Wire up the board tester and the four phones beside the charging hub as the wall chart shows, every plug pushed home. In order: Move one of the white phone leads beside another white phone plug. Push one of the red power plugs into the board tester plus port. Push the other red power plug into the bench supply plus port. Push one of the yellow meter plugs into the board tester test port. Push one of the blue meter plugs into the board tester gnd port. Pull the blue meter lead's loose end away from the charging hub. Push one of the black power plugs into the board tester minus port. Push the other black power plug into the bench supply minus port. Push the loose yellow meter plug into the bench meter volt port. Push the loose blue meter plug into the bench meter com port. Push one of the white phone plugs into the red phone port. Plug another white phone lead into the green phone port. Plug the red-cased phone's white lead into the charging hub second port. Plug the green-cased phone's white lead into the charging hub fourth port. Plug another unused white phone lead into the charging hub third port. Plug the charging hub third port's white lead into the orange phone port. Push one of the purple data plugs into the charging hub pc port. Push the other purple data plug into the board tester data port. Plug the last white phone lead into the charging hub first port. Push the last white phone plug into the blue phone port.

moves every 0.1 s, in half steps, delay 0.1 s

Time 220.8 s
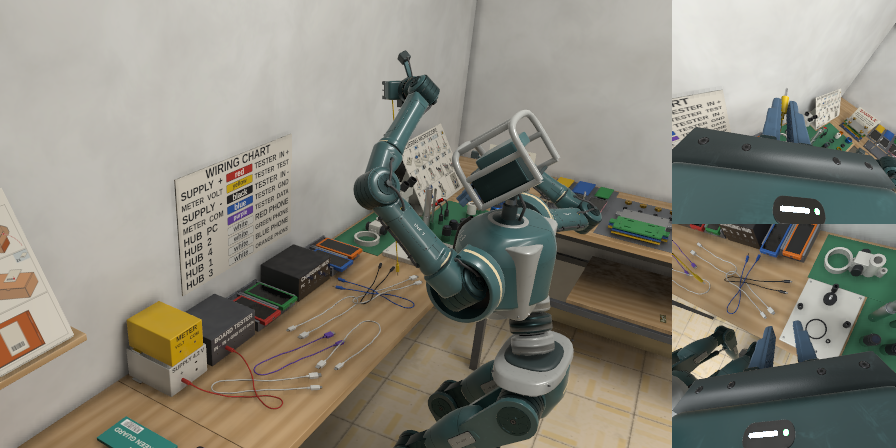C525 R608710745433574495493500600026e703709723 L540606696469520593595500531010e528639592

hold
hold
hold
hold
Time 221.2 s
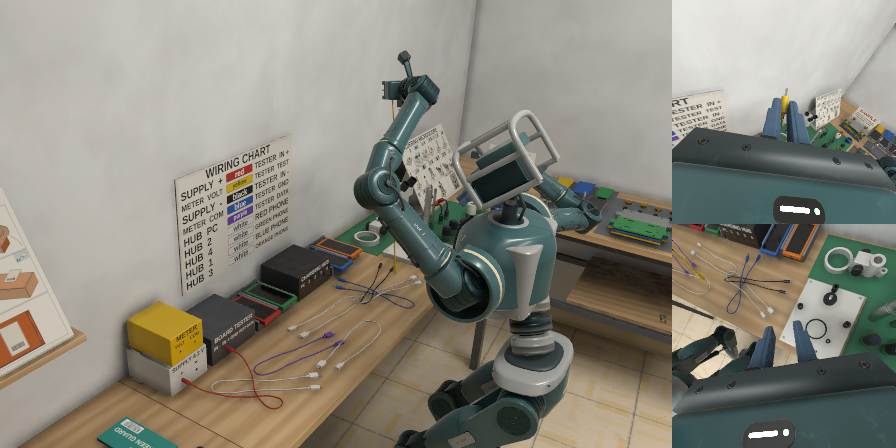C525 R608710745433574495493500600026e703709723 L540606696469520593595500531010e528639592

hold
hold
hold
hold
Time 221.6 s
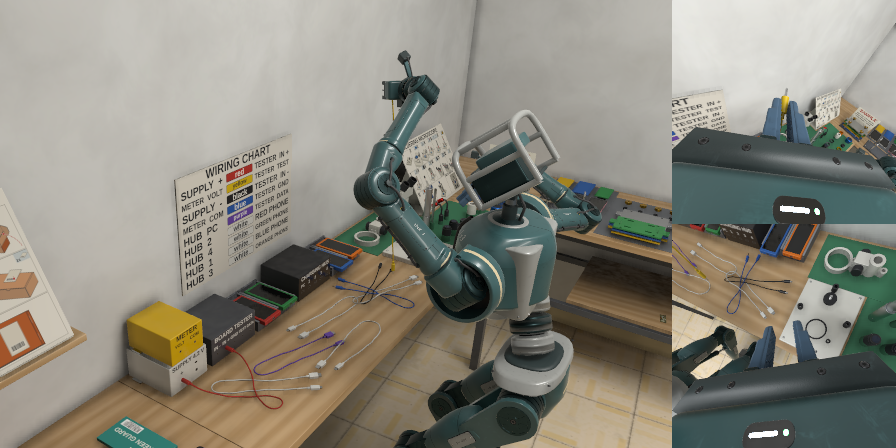C525 R608710745433574495493500600026e703709723 L540606696469520593595500531010e528639592

hold
hold
hold
hold
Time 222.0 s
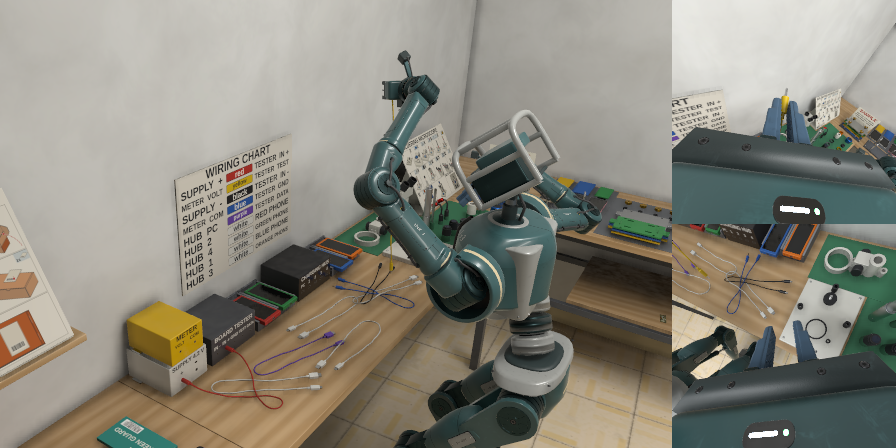C525 R608710745433574495493500600026e703709723 L540606696469520593595500531010e528639592

hold
hold
hold
hold
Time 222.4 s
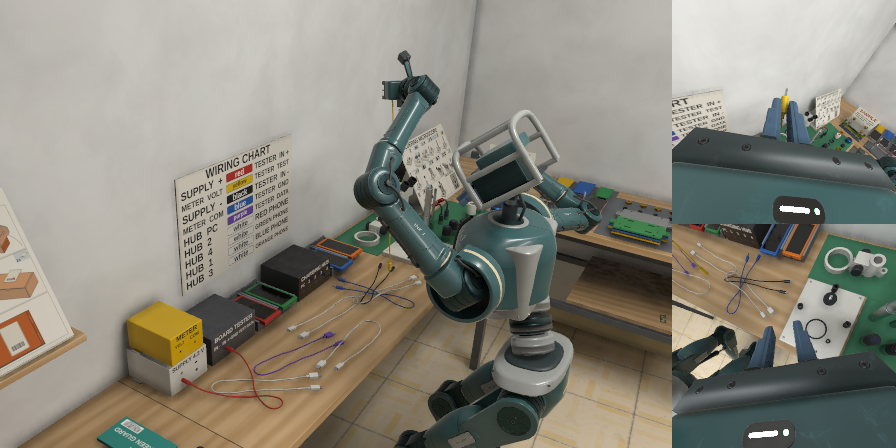C525 R608710745433574495493500600026e703709723 L540606696469520593595500531010e528639592

hold
hold
hold
hold
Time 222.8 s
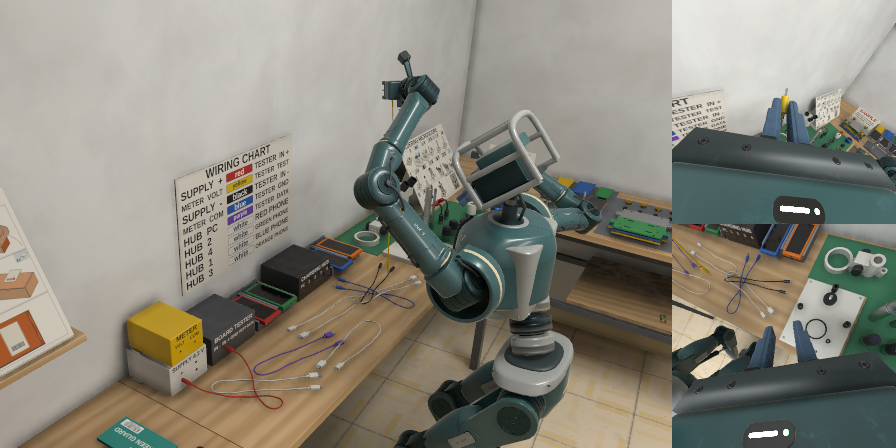C525 R608710745433574495493500600026e703709723 L540606696469520593595500531010e528639592

hold
L497500493
L492502486498498500500
L485504473
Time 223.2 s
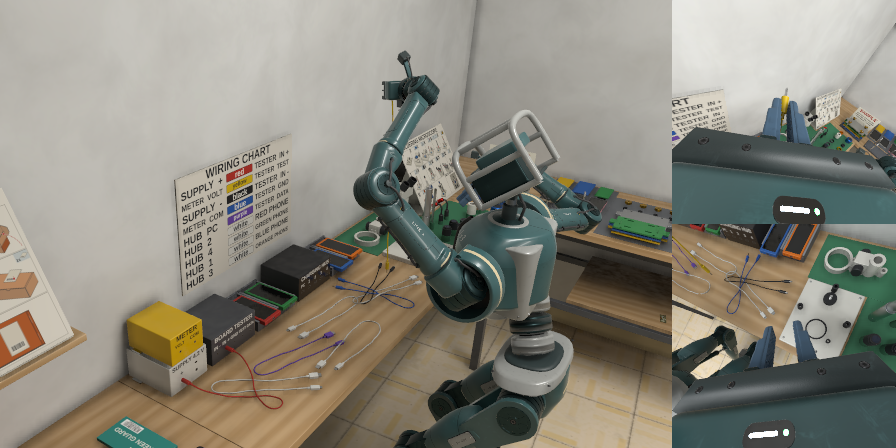C525 R608710745433574495493500600026e703709723 L539606695469521593595500532010e528639592

L478504464500498500500
L470506452
L467508445500498500500
L464508439500496500500
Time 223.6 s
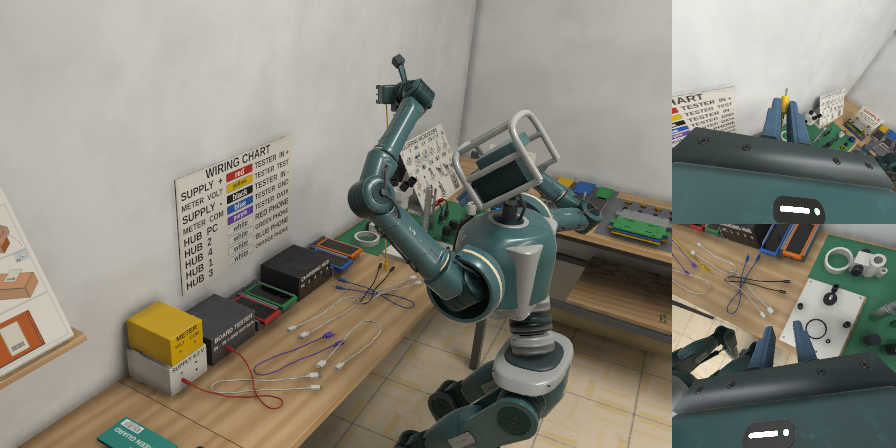C525 R608710745433574495493500600026e703709723 L534607687468521592594500533010e525641585

L459508432
L451510420498496500500
L443512409498494500500
L439514398500494500500
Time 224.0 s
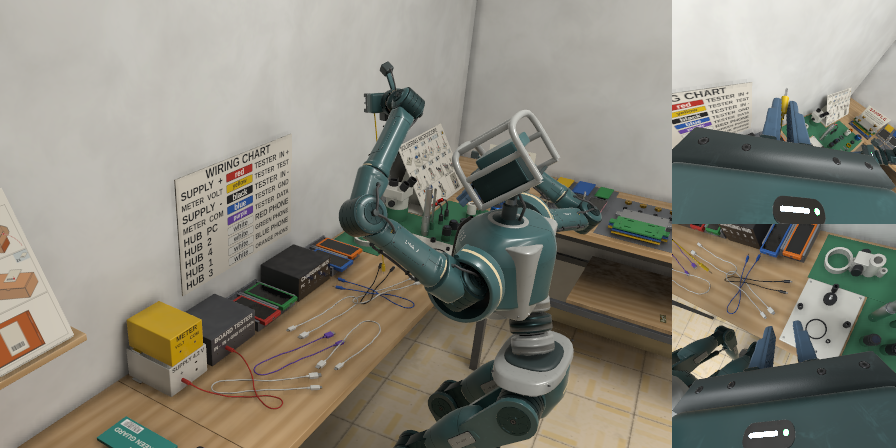C525 R608710745433574495493500600026e703709723 L523609668464521591593500537010e519649568

L436514393500496500500
L434516391498494500500e499548416
L434514391498494500500
L435514389500494500500
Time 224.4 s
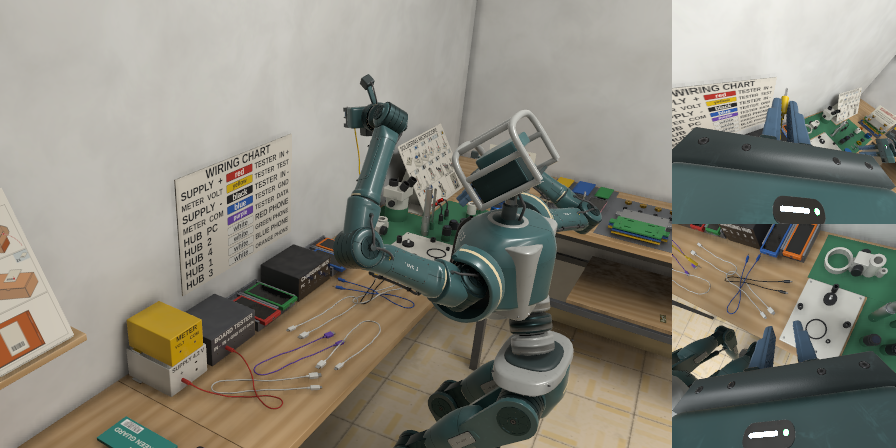C525 R608709745433574495493500600026e704709723 L511612647461521590592500540010e518658555

L432516390500494498500
L432514390498494500500
L434514391498494500500
L435514389500494500500
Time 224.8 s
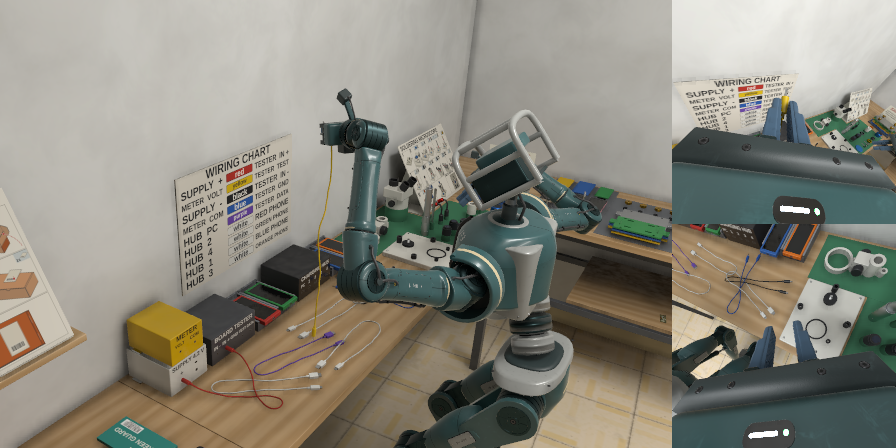C525 R608710745433574495493500600026e704709723 L497615623457521588590500544010e520669540

L434514391500494500500
L432514390500494500500e523526461
L432514390500494500500e522520467
L433514388500494500500
